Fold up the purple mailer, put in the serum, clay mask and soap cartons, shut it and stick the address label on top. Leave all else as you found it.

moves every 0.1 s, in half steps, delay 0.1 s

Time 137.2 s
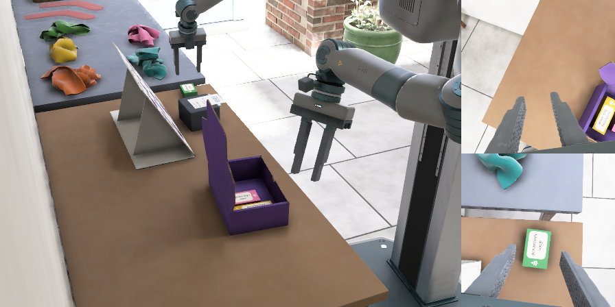C531 R456713754494597524596500527070e536610753 L540675517477593470420500561040e603607466

R502496500
hold
hold
hold
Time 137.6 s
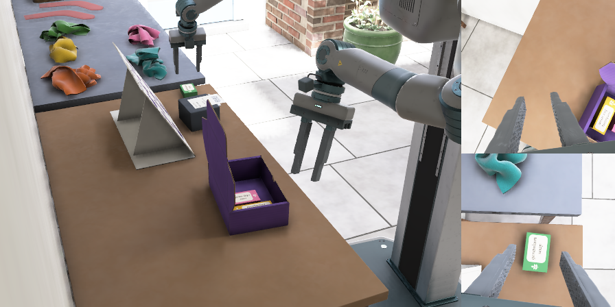C531 R456713755493597525596500526070e536610753 L540675516477593470420500560040e603607466

R502498496
hold
hold
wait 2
R502534498500498500500
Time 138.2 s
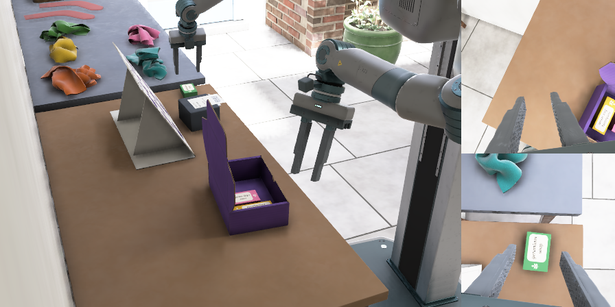C531 R456713754493597525596500526070e536611753 L540675517477593470420500561040e603607466

R502570498500496500500
R504590498
R502582500500496500500
R502568500e484540459
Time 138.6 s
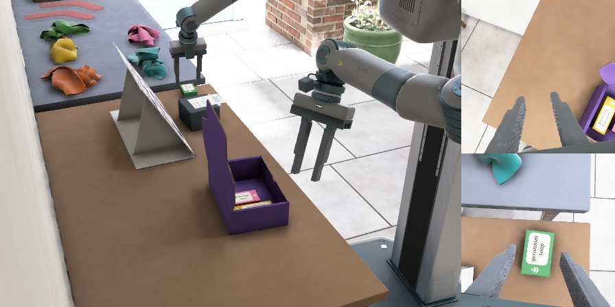C531 R455726754493597525596500528070e534618747 L540675517477593470420500561040e603607466

R504558500
R504536500
R502516498
R502502500
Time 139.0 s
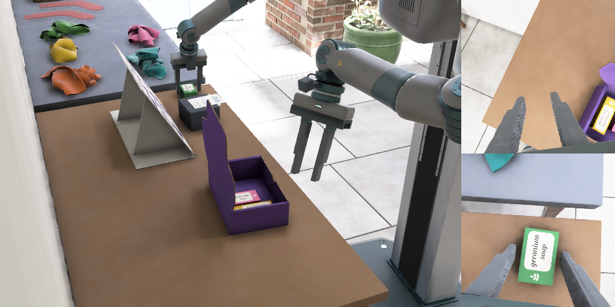C531 R456734754493597525596500529070e532622743 L540675517477593470420500561040e603607466

R502498498500500500497
hold
R502496500500500500497
R502496500500500500497
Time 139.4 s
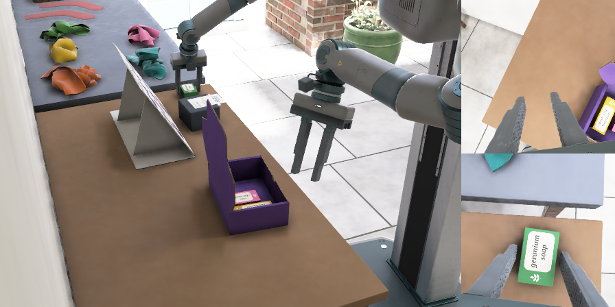C531 R456734754493597525596500529066e532623743 L540675517477593470420500561040e603607466

R502496500500500500497
R504498500500500500497
R504498498500500502497
R504498498500500502497
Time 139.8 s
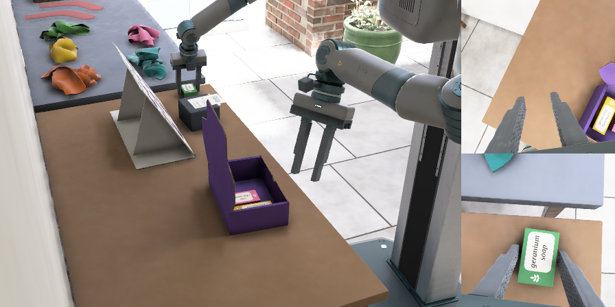C531 R456734754493597524596500529060e532623743 L540675516477593470420500560040e603607466

R502496500500500500497
R502496500500500500497
R502496500500500500497
R502498498500500500497
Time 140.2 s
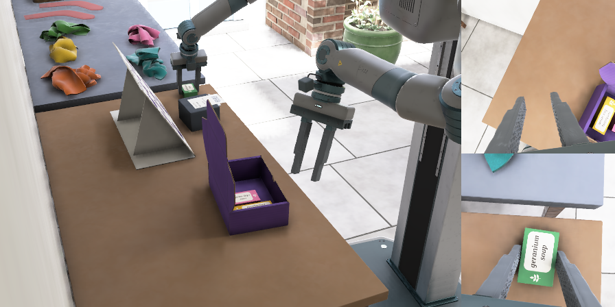C531 R456734754492597524596500529054e532623743 L540675517477593470420500561040e603607466

R502498500500500500497
R502496498500500500497
hold
R502496498500500500497
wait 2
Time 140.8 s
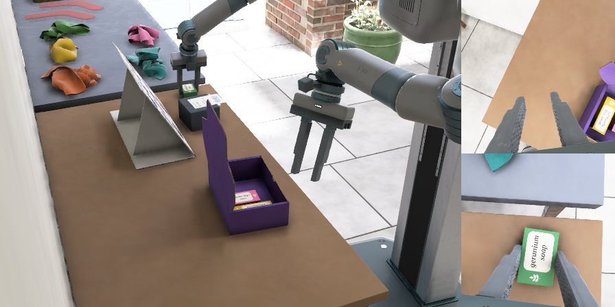C531 R456734754493597524596500529052e532623743 L540675517477593470420500561040e603607466

R502452500
R502408500
R502368502
R506364494e516424555
R513380469500492500500
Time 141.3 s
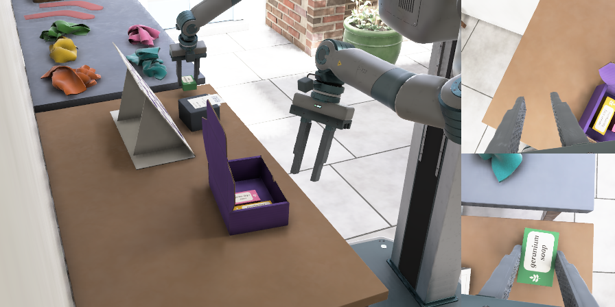C531 R455720754492597525596500529052e536612752 L540675517477593470420500560040e603607466

R519404439500484500500
R530442405500474500500
R535472384500470500500
R540492372500466500500
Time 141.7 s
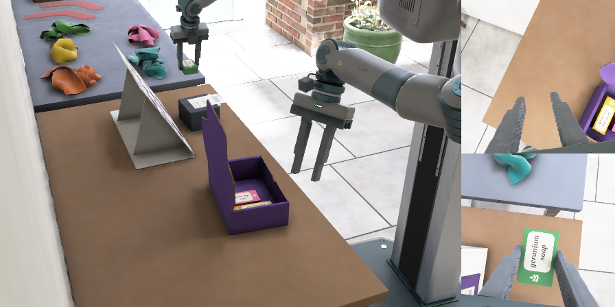C531 R459705744489597524592501539052e539606757 L540675517477593470420500560040e603607466

R542500370500466498500e487506487
R542500368500466498500
R542500370500466500500
R542502370500464500500
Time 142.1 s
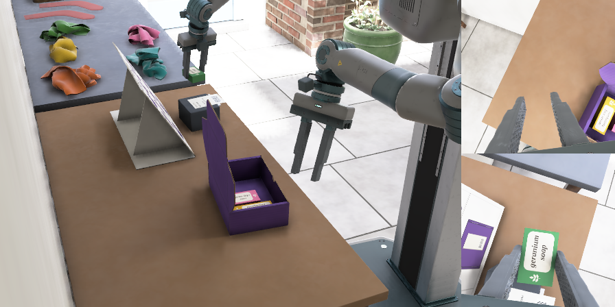C531 R464705725486596522584500554052e537606756 L540675517477593470420500560040e603607466

R542502368498464500500
R542502368498464498500
R542500368498466498500e468526455
R542500370500466500500e464526450
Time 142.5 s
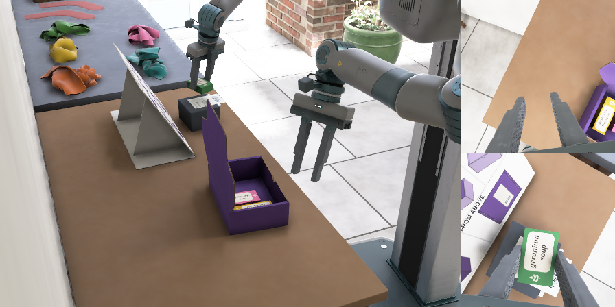C531 R472706699481597518569500573052e533612750 L540675516477593470420500560040e603607466

R540500368500466500500e461526444
R542500368500464500500e461532438
R542500370500464500500e463532436
R542500370500464500500e463532430
